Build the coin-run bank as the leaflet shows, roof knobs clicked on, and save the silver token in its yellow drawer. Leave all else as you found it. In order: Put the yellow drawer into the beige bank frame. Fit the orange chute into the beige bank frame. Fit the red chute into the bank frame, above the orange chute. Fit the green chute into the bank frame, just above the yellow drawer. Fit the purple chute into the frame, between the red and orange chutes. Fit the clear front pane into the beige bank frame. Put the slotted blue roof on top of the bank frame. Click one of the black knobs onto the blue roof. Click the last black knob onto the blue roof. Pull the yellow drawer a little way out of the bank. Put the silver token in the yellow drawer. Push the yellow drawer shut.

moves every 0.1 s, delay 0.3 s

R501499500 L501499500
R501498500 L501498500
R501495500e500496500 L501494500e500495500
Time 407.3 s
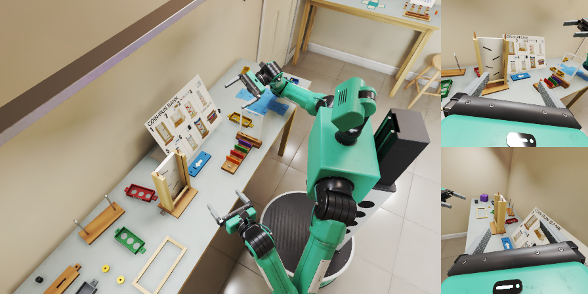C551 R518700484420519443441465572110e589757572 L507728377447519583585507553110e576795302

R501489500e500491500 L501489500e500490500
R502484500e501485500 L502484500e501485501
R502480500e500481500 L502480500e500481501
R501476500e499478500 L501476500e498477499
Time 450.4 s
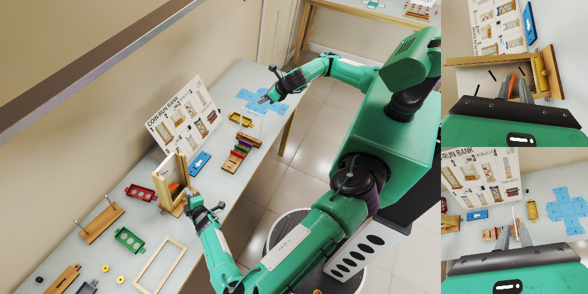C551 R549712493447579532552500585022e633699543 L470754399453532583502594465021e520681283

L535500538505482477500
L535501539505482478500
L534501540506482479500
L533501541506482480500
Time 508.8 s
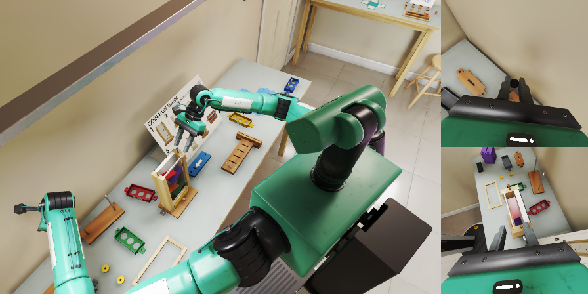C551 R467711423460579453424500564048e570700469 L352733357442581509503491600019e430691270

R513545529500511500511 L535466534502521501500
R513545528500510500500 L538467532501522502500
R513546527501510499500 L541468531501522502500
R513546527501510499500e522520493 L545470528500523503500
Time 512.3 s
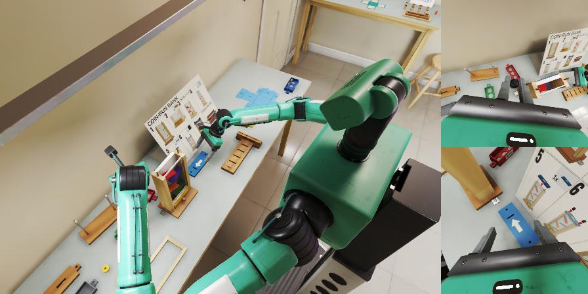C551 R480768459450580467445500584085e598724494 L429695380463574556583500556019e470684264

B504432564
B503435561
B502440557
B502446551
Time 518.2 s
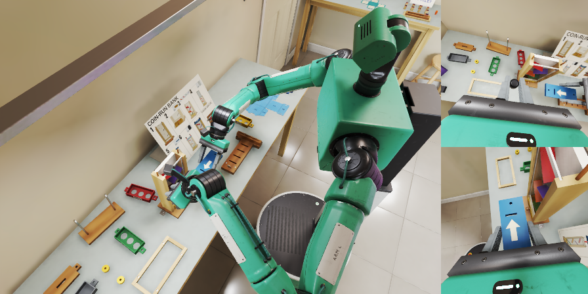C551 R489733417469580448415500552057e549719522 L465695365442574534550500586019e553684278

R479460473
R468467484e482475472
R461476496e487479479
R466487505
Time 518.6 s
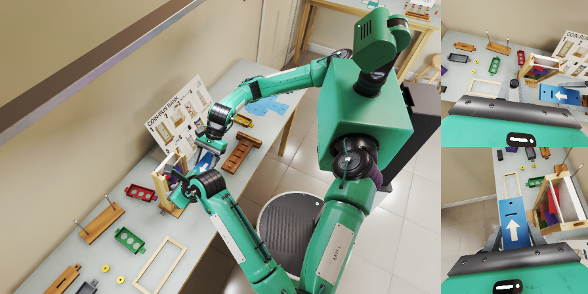C551 R486716402469580448414500552057e538710507 L465695365442574534550500586019e553684279

R477495508500500501500
R488499507
R495499505
R498499503
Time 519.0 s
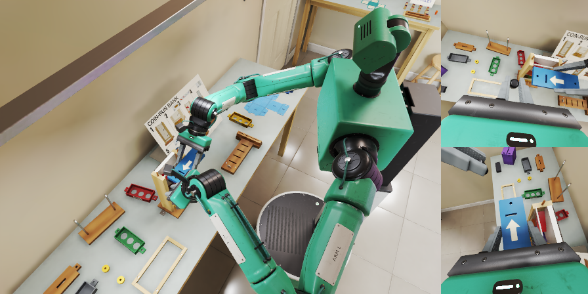C551 R471706398469579448414500552057e532700499 L465695365442574534550500586019e553684279

hold
hold
R501499501
hold
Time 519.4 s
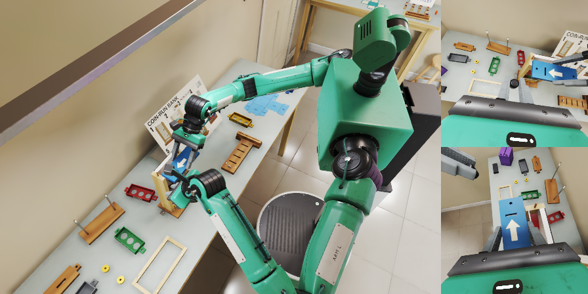C551 R467706400468579448414500552057e532699499 L465695365442574534550500586019e553684278

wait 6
R490500508500499499500
R478501514
R472502518501500499500
R474503517501500499500
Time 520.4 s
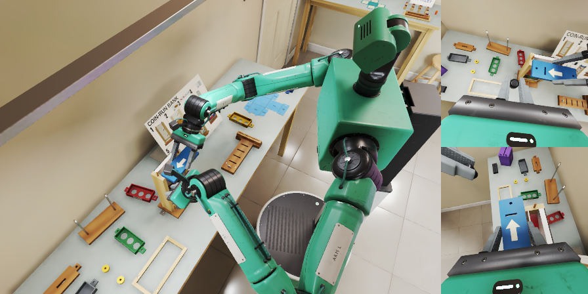C551 R467706400468579448414500552057e532699499 L465695365442574534550500586019e553684278

R481505513
R490506508
R497504504
hold
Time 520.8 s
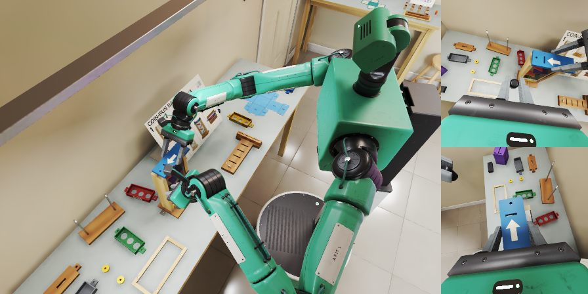C551 R456707407471580448414501551057e531696499 L465695365442574534550500586019e553684279

R501499501
hold
hold
hold
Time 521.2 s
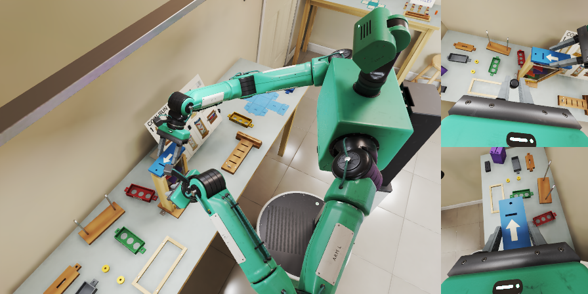C551 R453710409470580448414501551057e531696499 L465695365442574534550500586019e553684278

hold
R502499501500500501500
R502500501
R502501501
R501501501
R501502501
R502503501
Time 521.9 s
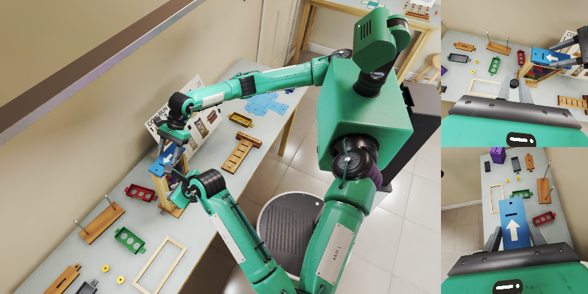C551 R453710409470580448414500551057e531696499 L465695365442574534550500586019e553684278

R502504501
R502504501
R502505501
R502505501
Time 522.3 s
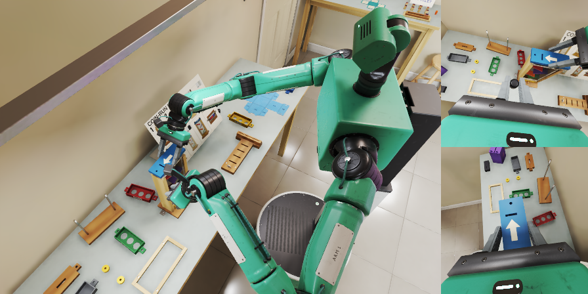C551 R453711409470580449414500551057e531697499 L465695365442574534550500586019e553684278

R501504501
R501504501
R502504501
R502503501
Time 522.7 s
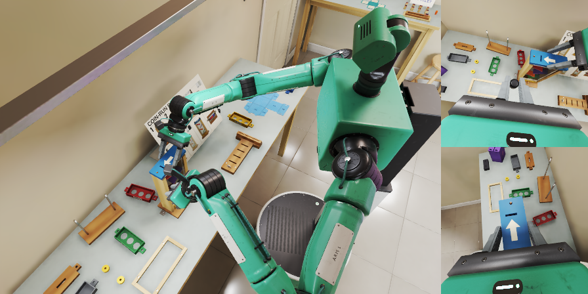C551 R453714409470580449414500551057e531698499 L465695365442574534550500586019e553684278

R502502501
R502502501
hold
hold
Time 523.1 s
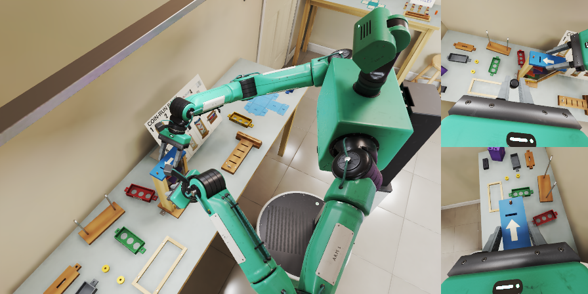C551 R453716409470580449414500551057e532699500 L465695365442574534550500586019e553684278

R502499501
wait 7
R502499501500500500515 L496501514
L490504528499501500500
L484507541
L481509546
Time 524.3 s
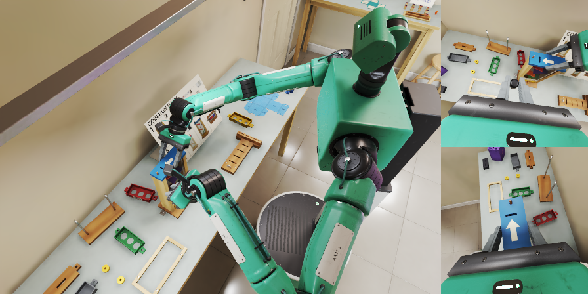C551 R453716409470580448414500551057e532700500 L465695365442574534550500587019e553684278

L480514546500501500500
R502496501 L480518540
R503486501 L485517527
R503475503 L491514515
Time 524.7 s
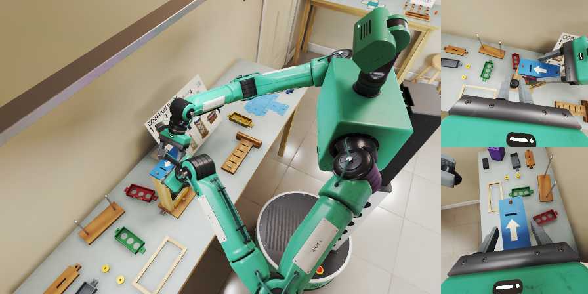C551 R453716409470580448414501551072e532700500 L458699382443575534551500586019e539691290

R504465505 L495509506
R507462509 L498505504
R518470518500502500500
R530483527500505500500 L501500502
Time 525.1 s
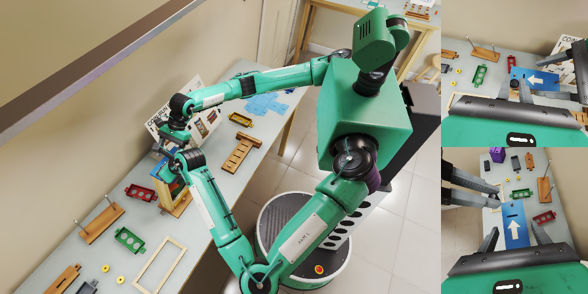C551 R454710409470580448414501551072e531697500 L451707392443575534552500586019e532697301

R536497535499506500500
R536506540499506500493e520522540
R533513542500505500500
R530515543500504500492
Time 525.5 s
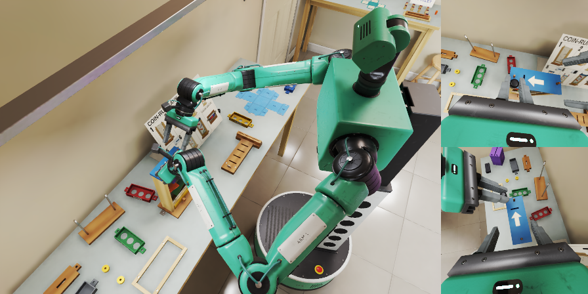C551 R462699417467580450417500555072e532694508 L451708393443575535552500586019e531698302

R528517544500504500500
R527519546500504500495 L501499501
R525520546500504500500
R523520546499504499495
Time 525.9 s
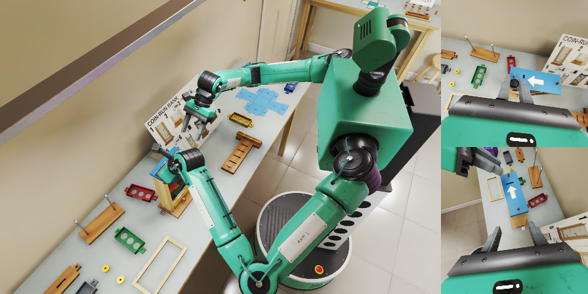C551 R476705435463580452421500561060e541702526 L451708393443575535552500586019e531698302

R522521546500504499500
R522522546500504500495
R520521546500504500500
R519522547500503500496
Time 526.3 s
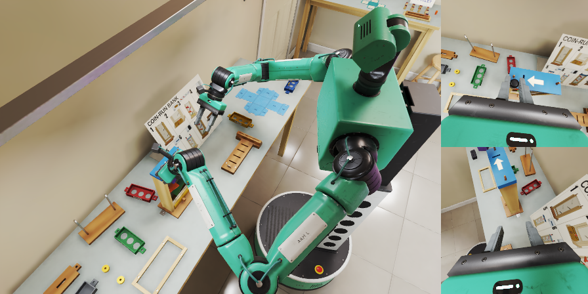C551 R486713454460580454425500566050e555709543 L451708393443575535552500586019e531698302

R518523547500503500500
R518524547500504500495
R516524546500504500500
R515524546500504500497
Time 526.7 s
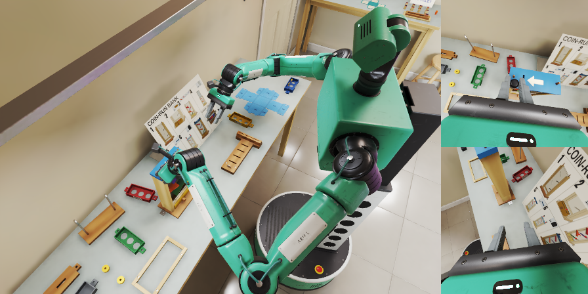C551 R494722473458579456428500570041e574711558 L451708393443575534552500586019e531698302

R514525546500504500500
R514526546500503500500
R513526546500503500500
R512526547500504500500
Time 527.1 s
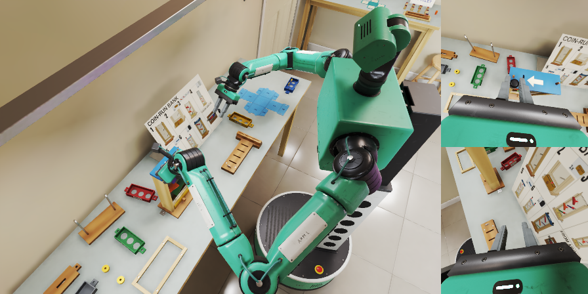C551 R500733493455579459432500574033e594709570 L451708393443575534552500586019e531698302

R510527546500505500500
R508527546500504500500
R507528545500504500500
R505529545500505500500
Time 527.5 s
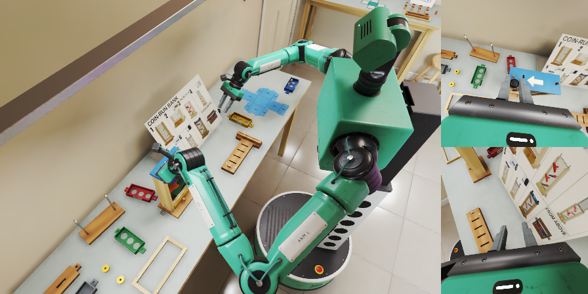C551 R505744512453579461436500577033e611703577 L451708393443575534552500586019e531698302

R502530545500505500500
R498530544500505500500
R493531541501506500500
R489530536501506501500
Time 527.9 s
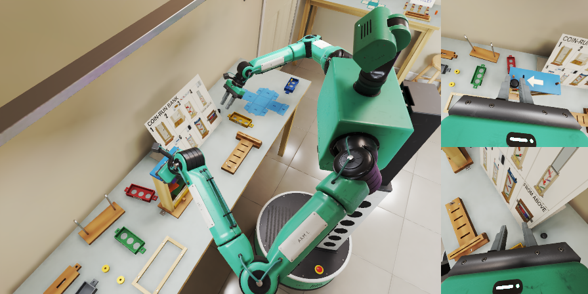C551 R508756532451579464442501581033e621698580 L451708393443575534552500586019e531698302

R488523525500505501500
R489514516500504500500
R492507507
R496503503501502500500
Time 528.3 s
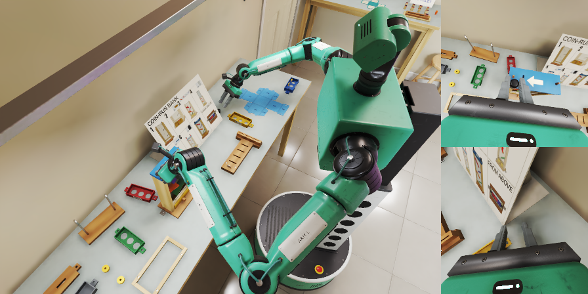C551 R504769549447579468448500585033e622701579 L451708393443575534552500586019e531698302

R499501501
R500500501
hold
hold
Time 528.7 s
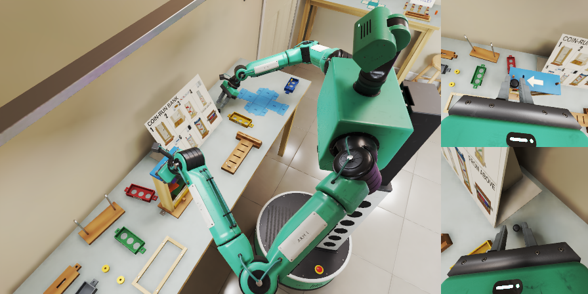C551 R501772552446579470451500587033e619705577 L451708393443575534552500586019e531698302

hold
hold
R501498499 L501499499
R501498498 L501499498
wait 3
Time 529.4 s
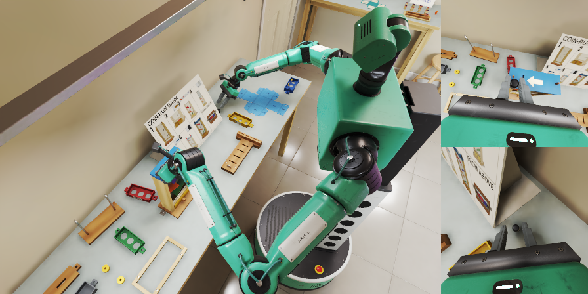C551 R501773552446579470451500587033e619705577 L451708393443575534552500586019e531698302

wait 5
L493501503
L486503508499500500500
R500499499 L486505509
L491505505
L496503501
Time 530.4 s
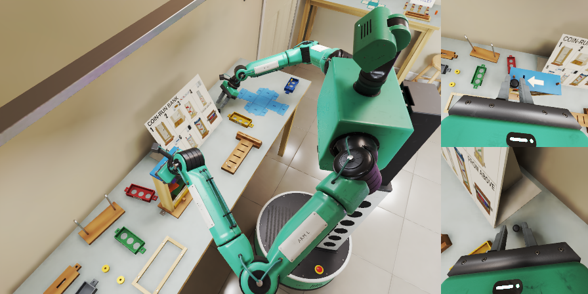C551 R501772552446579470451500587033e619705577 L450708393443575534552500586019e531698302

L500500499
hold
hold
hold
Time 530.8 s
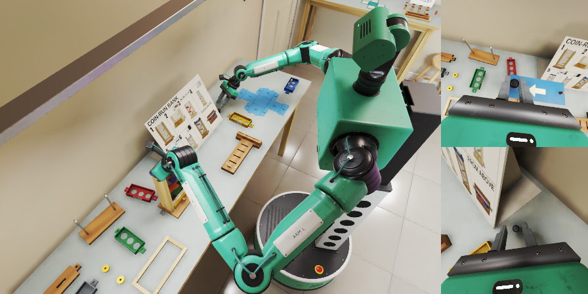C551 R500773552446579470451500587033e619705577 L445710396443575534552501586019e528699306

L501500500
L501501500
L501503500500501500500
L501504499
L501504499
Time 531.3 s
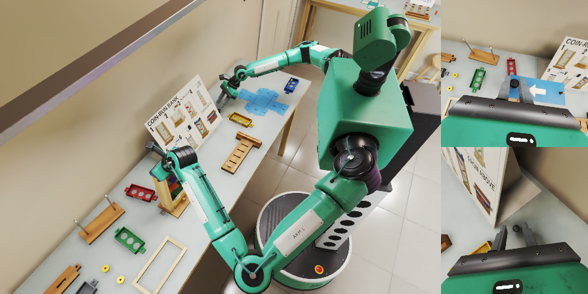C551 R501772552446579470451500587033e619705577 L445710396443575534552501586019e528699306

L501504499
L501504499
L501504499
L501505499
